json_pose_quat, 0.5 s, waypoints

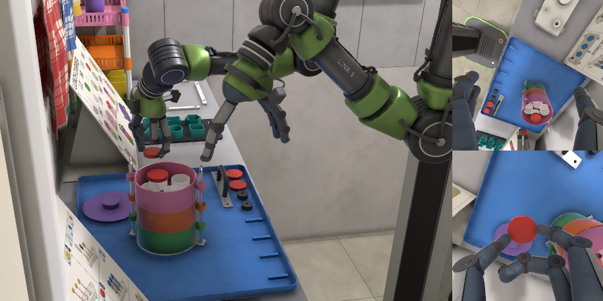R 586 -114 150, -1 2 -100, -58 81 2, 16, tips 0 -34 146, 12 21 147, -12 -22 98. L 441 199 306, 0 0 -100, 93 37 0, 126, tips 0 79 143, 12 -78 144, -12 -79 144. Base. Camera 660 1103 761, -18 -87 -45, -98 19 2
{"right": {"position": [0.586, -0.114, 0.150], "rotation": [0.000, 0.305, -0.952, -0.011], "gripper": 0.016, "thumb": [0.000, -0.034, 0.146], "index": [0.012, 0.021, 0.147], "middle": [-0.012, -0.022, 0.098]}, "left": {"position": [0.441, 0.199, 0.306], "rotation": [0.000, -0.560, -0.828, 0.000], "gripper": 0.126, "thumb": [0.000, 0.079, 0.143], "index": [0.012, -0.078, 0.144], "middle": [-0.012, -0.079, 0.144]}, "base": [0.000, 0.000, 0.000]}

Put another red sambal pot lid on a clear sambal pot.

{"right": {"position": [0.548, 0.018, 0.191], "rotation": [0.001, 0.162, -0.987, -0.012], "gripper": 0.013, "thumb": [0.000, -0.032, 0.146], "index": [0.012, 0.018, 0.147]}, "left": {"thumb": [0.000, 0.080, 0.143], "index": [0.012, -0.079, 0.144]}}
